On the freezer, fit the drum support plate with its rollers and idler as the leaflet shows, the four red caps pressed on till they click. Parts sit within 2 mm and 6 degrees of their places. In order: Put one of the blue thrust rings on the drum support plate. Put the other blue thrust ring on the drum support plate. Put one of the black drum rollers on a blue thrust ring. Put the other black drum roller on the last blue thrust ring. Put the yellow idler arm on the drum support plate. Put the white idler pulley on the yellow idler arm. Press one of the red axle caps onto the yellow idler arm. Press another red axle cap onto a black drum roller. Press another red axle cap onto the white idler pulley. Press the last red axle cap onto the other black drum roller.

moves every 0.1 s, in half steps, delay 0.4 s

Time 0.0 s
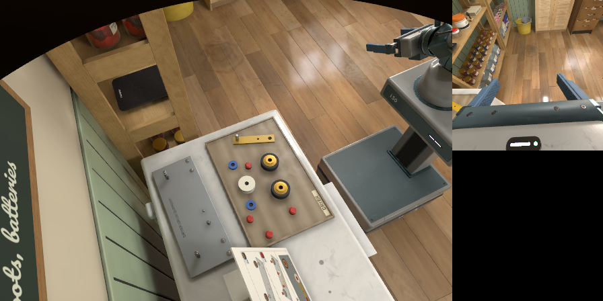C559 R600660427462556573589502545110e679581432

hold
B504500504
B515500513
B529501525
B542501536
B551502544
B557503549
R499500498 B559503552
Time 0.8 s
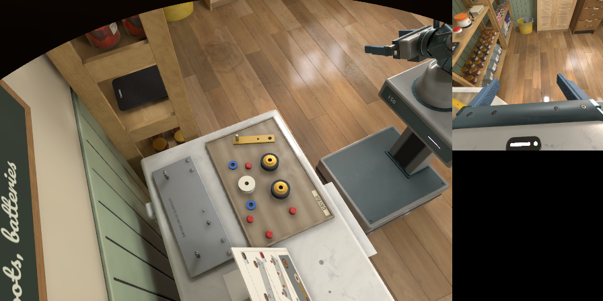C559 R595660422459556572588502548110e674581430

B557503548
B551502542
B542501534
B530501524
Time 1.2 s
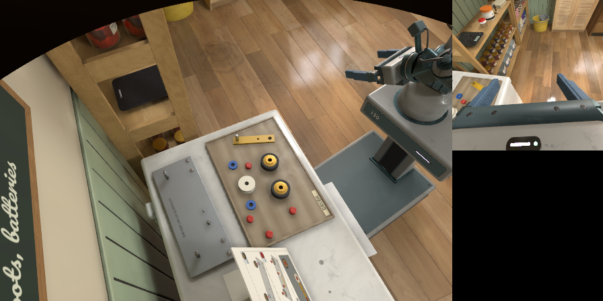C559 R578660402451556566581502559110e658581422

B515500513
hold
hold
hold
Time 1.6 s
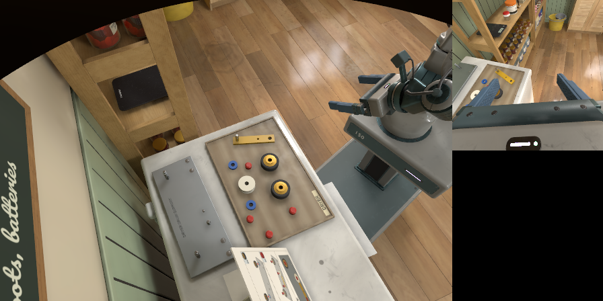C559 R563660378443556560573501569110e637581407

hold
hold
R497500499
R488500492500498500500
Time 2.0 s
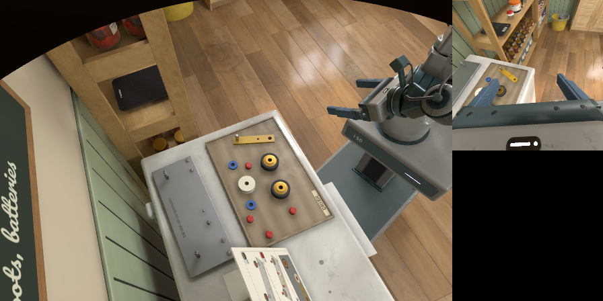C559 R562660378442556559572502569110e636581406

R474502486500496500492
R453508479500492500500
R435516472499488498476
R420524468499484498500
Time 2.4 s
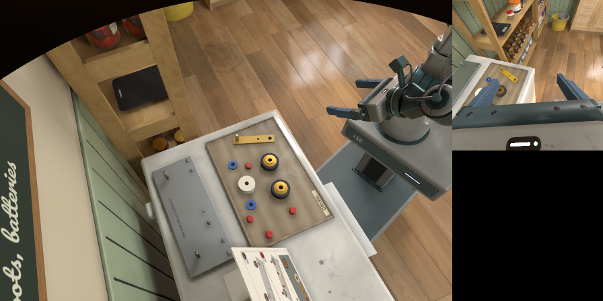C559 R561660377442556559572502569110e636580405

R411530468499480498483
R405536470497474499500
R403542476497472499485
R406546481499470498500
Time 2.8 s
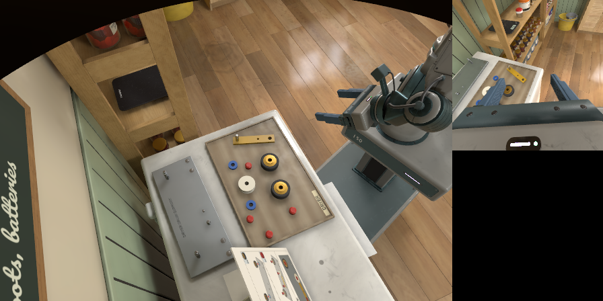C559 R548663371438557554566501575086e628579396

R407550483499468498492
R409554489499466498500
R413558493498466496500
R417562496498466496500
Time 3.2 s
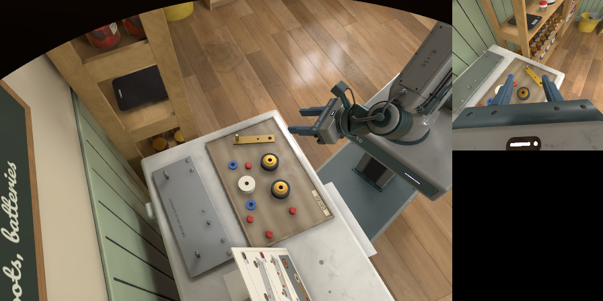C559 R528673366430559540550500586054e617579386

R420566499499464498500
R428570502499466498500
R438572504500468496500
R452566502500474496500
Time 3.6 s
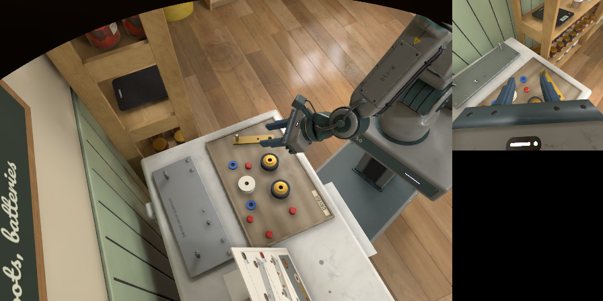C559 R511683364425561525531500595046e607581379

R465554500499480498500
R478540501499484498500
R490528502499490498500
R496514502
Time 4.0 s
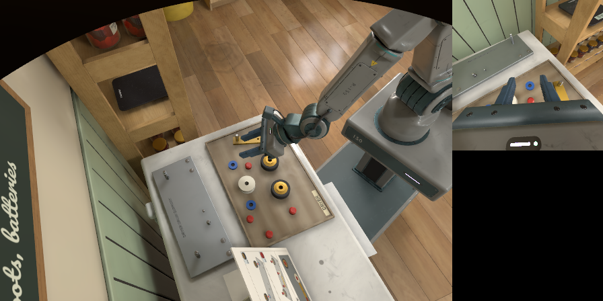C559 R496699365423563507508499600046e589586374

R499504498498498501500
hold
hold
hold
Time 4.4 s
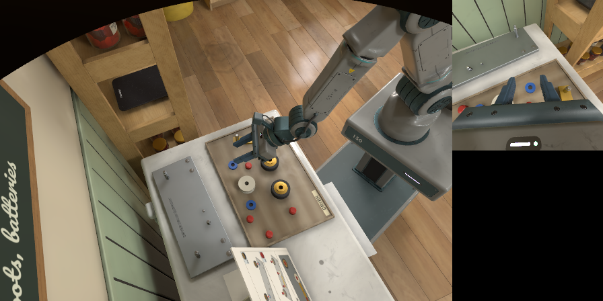C559 R492707365424565499499500600046e578591376

hold
R499500503
hold
R499500503
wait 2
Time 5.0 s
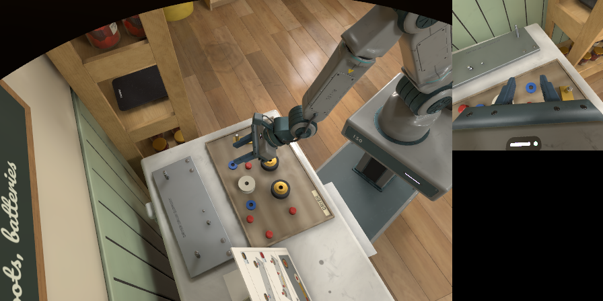C559 R492707365423564498498500600046e577592376

hold
R497514499
R494530501
R487548501
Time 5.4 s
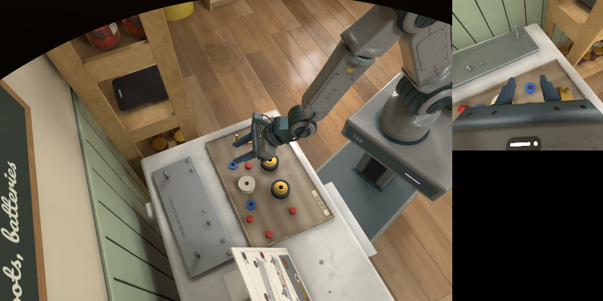C559 R492707365423564498498500600046e577592377

R486560502
R487562501
R490552502
R494538501
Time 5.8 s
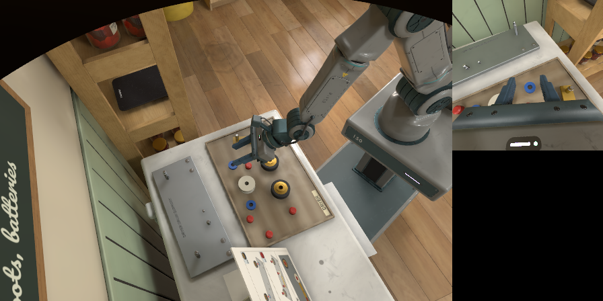C559 R491713365423564498498500600046e571595376

R496526500
R497512499
hold
hold
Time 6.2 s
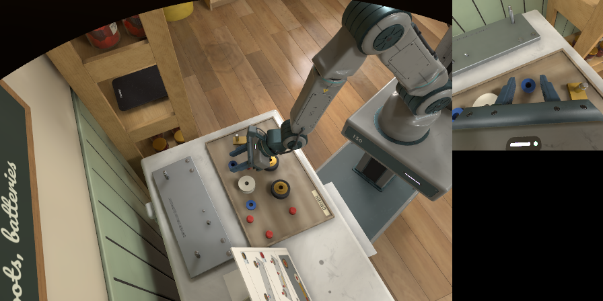C559 R489723366424564498498500600046e563602375

R500500500502500499460
R500500500502500499460
R500500500500500500460
hold
hold
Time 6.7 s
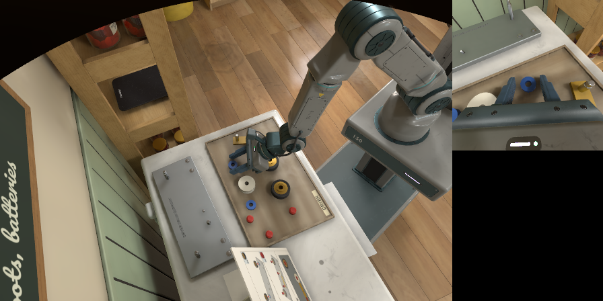C559 R488726366423564498498500600046e560605374

hold
R500484500
R496466500e522478514
R478450495e525474522
